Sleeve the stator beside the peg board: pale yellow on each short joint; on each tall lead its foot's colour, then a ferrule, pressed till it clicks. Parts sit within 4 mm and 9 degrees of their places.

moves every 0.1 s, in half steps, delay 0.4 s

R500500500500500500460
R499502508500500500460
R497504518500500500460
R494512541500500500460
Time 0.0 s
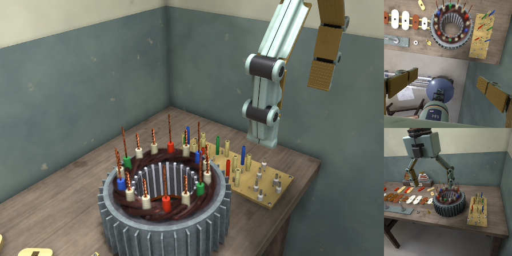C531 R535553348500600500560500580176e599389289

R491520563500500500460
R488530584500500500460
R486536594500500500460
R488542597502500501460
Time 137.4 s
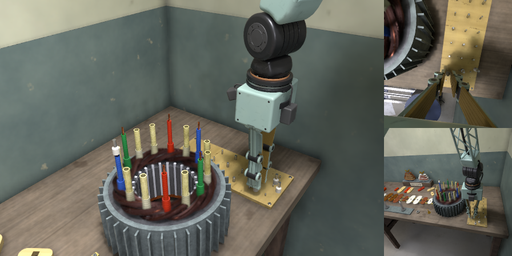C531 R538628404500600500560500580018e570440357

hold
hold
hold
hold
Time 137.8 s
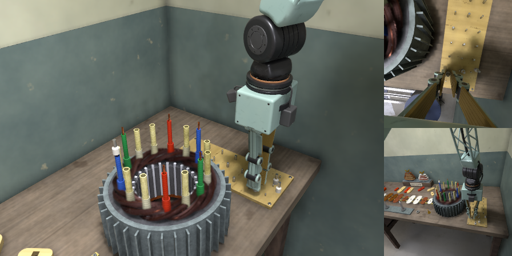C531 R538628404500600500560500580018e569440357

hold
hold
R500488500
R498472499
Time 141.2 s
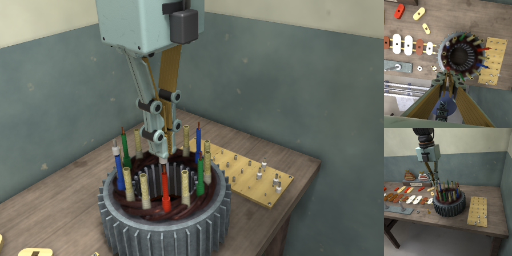C531 R488572359500600500560500580004e561411307

R500520500
R500522500
R500526500
R500530500
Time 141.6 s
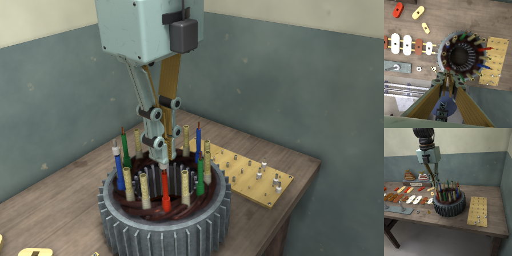C531 R488575359500600500560500580004e560412308

R500532500
hold
hold
R500516500
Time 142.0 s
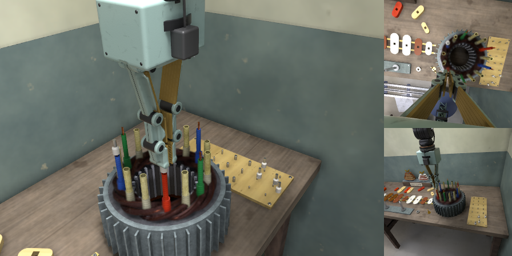C531 R488577359500600500560500580004e559413309

R500502500500500500512
R500498500
hold
hold
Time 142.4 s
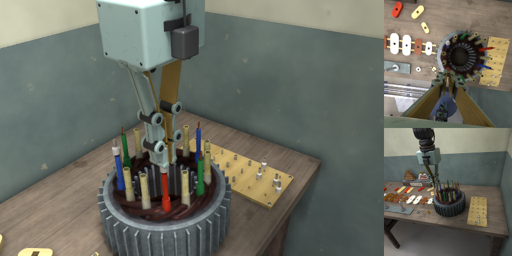C531 R488577359500600500560500580004e559413309

hold
hold
R500488500
R502474501
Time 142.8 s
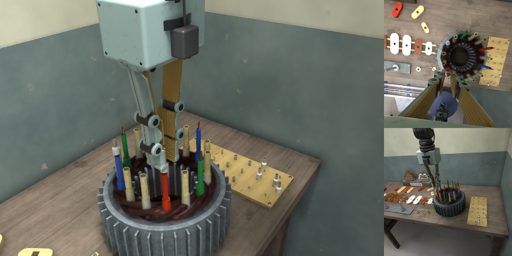C531 R488577359500600500560500580018e560412308

R508458508
R516454520
R535464541
R553484559
R566506571
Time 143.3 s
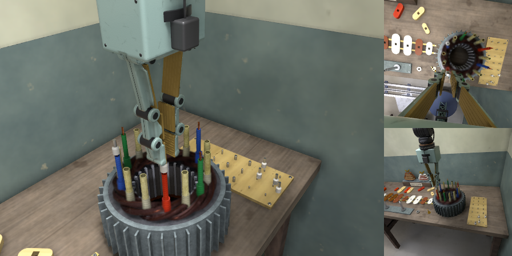C531 R489573359500600500560500580018e561411308

R570520575
R570534577
R569540574
R567548572
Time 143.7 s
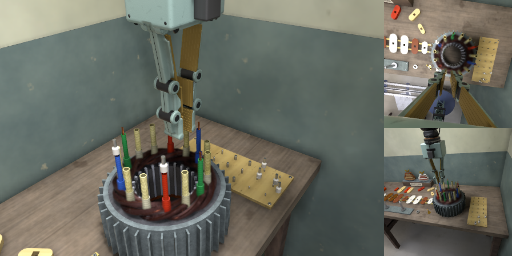C531 R495567366499600500560500580018e568408309

R566552569
R563558568
R559560566
R557564565
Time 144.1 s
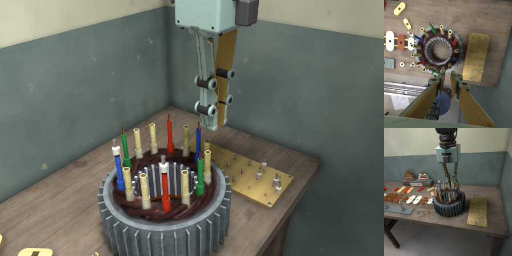C531 R512574384499600499560502580018e573410320

R555570560
R552576557503500497500
R549580553
R544586549
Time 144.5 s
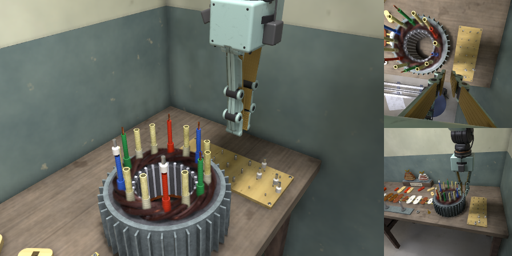C531 R523585396499600499560502580018e576416332

R539590542
R528590531
R519582521
R511560511
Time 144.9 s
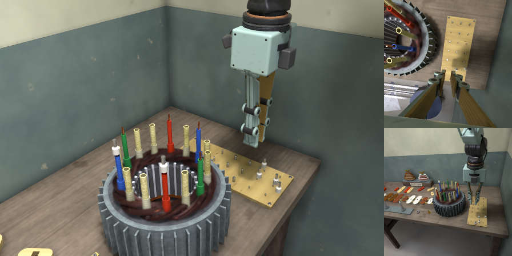C531 R536602410500600498560501580018e577425346

R503538503
R500516500
hold
hold
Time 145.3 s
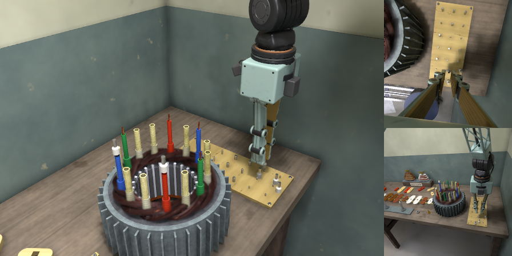C531 R542618415500600499560501580018e576437358

hold
R500510500
R500520500
R500526500
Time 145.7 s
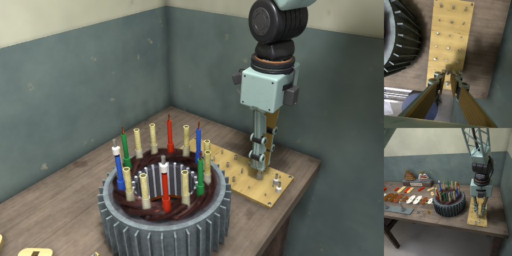C531 R542623416500600500560500580018e575440360

R500522500
R500514500
hold
hold
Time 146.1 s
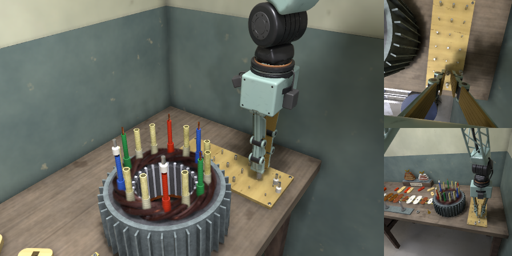C531 R542625416500600500560500580018e574441361

R500498500500500500482
hold
hold
hold
hold
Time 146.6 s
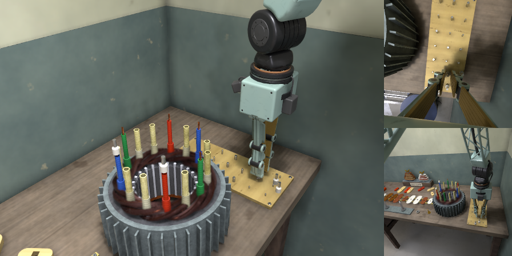C531 R542628416500600500560500580018e574443363

hold
hold
hold
R500488500
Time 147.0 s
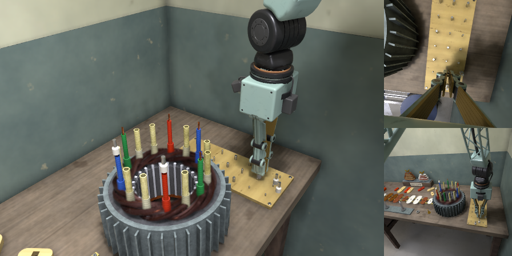C531 R542628416500600500560500580005e574443363

R500472500
R498446499
R494426498
R485408494
R473400491
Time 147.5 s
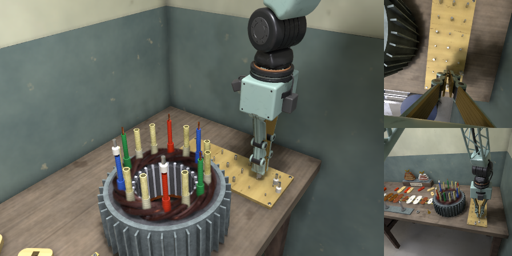C531 R542627416500600500560500580005e574443362

R459402485
R448408480
R438416478
R430422475
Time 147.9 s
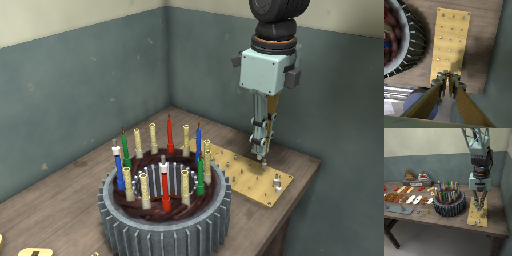C531 R540610415500600501560499580005e577433355

R422430474
R417438471
R411446469
R409450468
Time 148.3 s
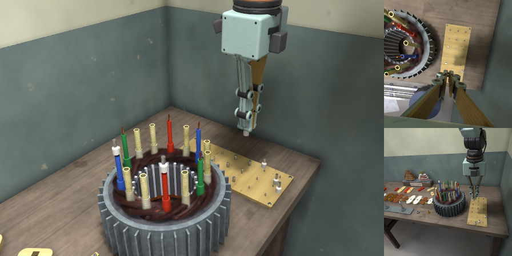C531 R529591411501600501560499580005e577424343

R406458467
R402462465
R402470465
R400476464
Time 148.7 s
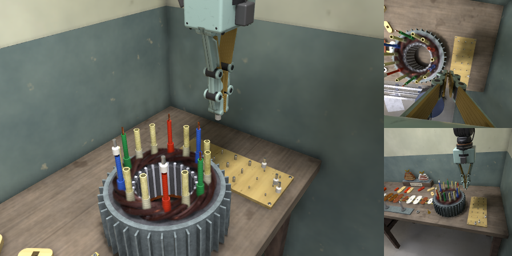C531 R511578405501600500560499580005e571420335

R400484464
R400492464
R406504467
R419514470
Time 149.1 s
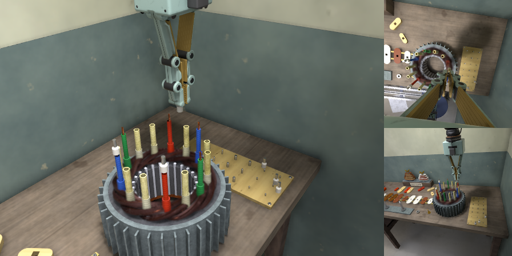C531 R491570398502600500560499580005e562422329

R448522480
R476522490
R492516499
hold
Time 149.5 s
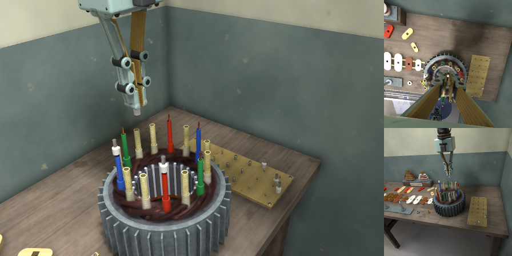C531 R470569391502600500560499580005e551427325

hold
hold
R500506500
R500510500
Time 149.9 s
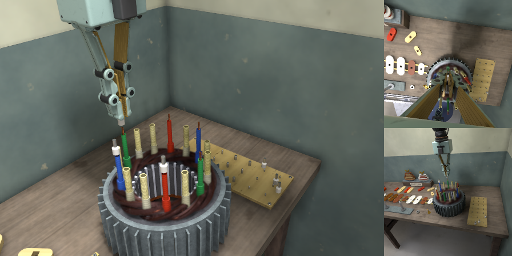C531 R465572389501600500560499580005e546431325

R500514500
R501514498
R500516500
R500516500
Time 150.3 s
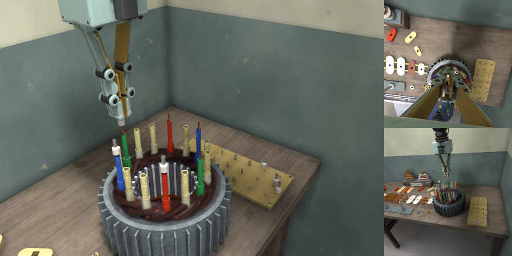C531 R465572389500600500560500580005e546431325

R500520500
R500522500
R500528500
R500532500
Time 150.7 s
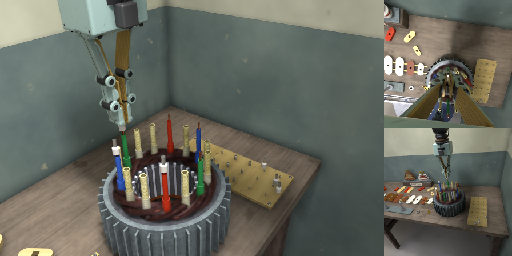C531 R465576389500600500560500580005e545432326

R500534500
hold
hold
R500516500
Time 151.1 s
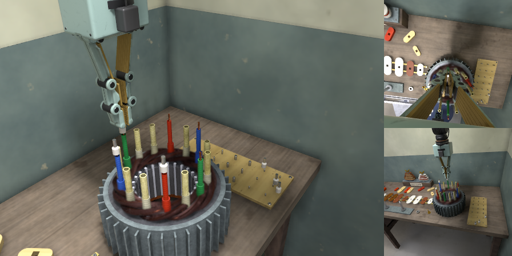C531 R465577389500600500560500580005e545433326

R500502500500500500512
R500498500
hold
hold
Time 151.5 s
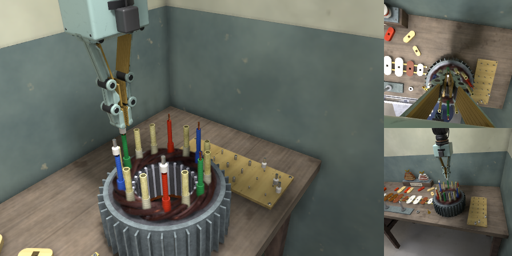C531 R465577389500600500560500580005e545433326

hold
hold
R500488500
R502474501
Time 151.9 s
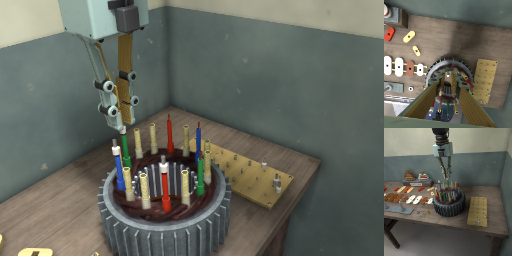C531 R465577389500600500560500580018e545433326

R512456503
R526448505500502500500
R557454509498506499500
R583470513498508499500
R599490518498508499500
R604502516498508499500
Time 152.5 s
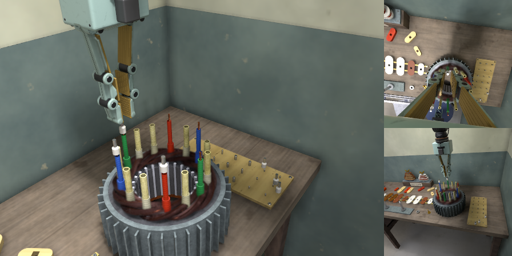C531 R466572389500600500560500580018e547430325

R606514516499510497500
R603522517501510498500
R601530519501510498500
R600538516500510496500
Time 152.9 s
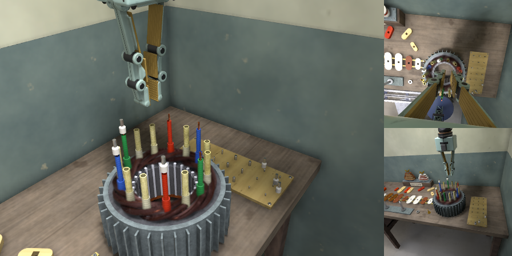C531 R479565391499600500563500577018e559421324

R597544517500512496500
R593548515500512496500
R591552515499510497500
R587560515499510497500
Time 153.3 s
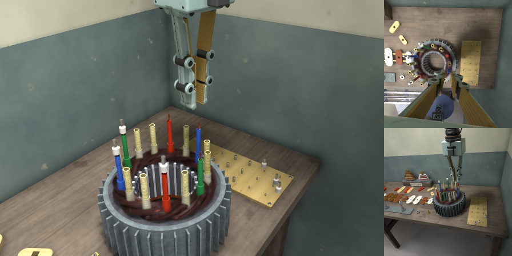C531 R504569395498600500569501572018e570415325

R583566513501510498500
R579572514502510496500
R573578511502510496500
R565584510502510496500
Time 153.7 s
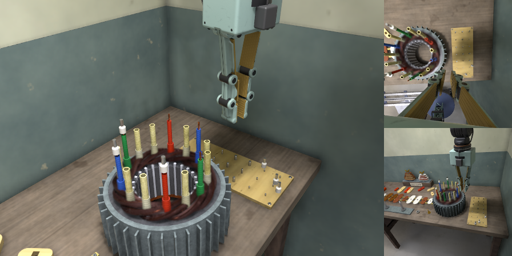C531 R521578398499600500574501567018e578414331

R555590508501510498500
R544594508501508498500
R530592506501506498500
R518580503503504499500
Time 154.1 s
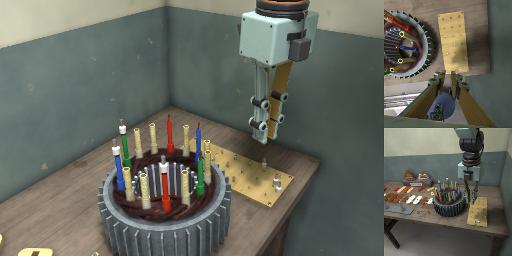C531 R540595401499600499580501561018e582418339

R511560500
R504538500
R500516500
hold
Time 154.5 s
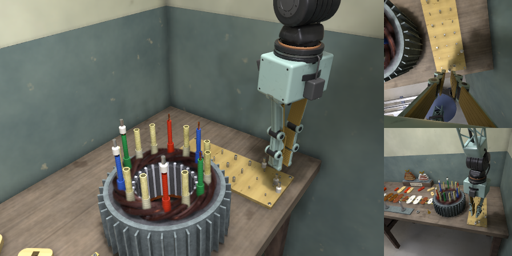C531 R550614402499600499583501556018e581428351

hold
hold
R500510500
R500518500
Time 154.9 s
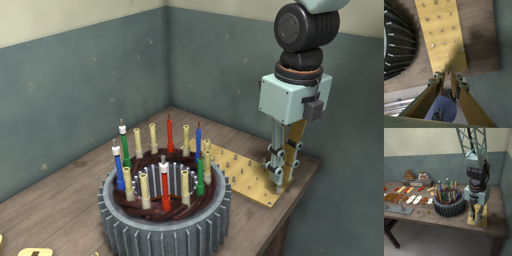C531 R551623402500600500584500555018e579434356

R500524500
R500520500
R500512500
hold
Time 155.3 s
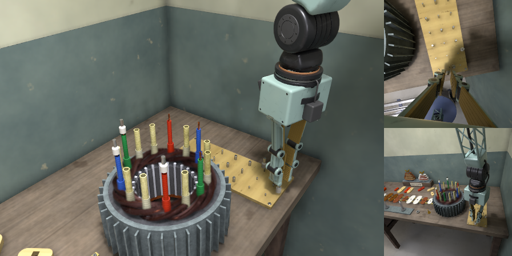C531 R551624402500600500584500555018e578434356

R500500500
R500500500500500500482
hold
R500500500
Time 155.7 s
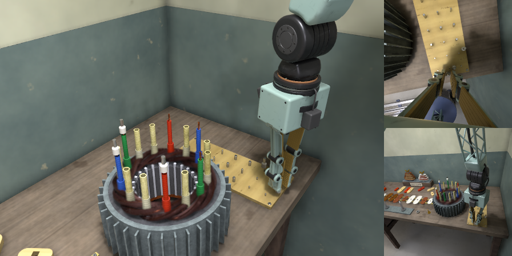C531 R551628402500600500584500555018e577437359

hold
hold
hold
hold
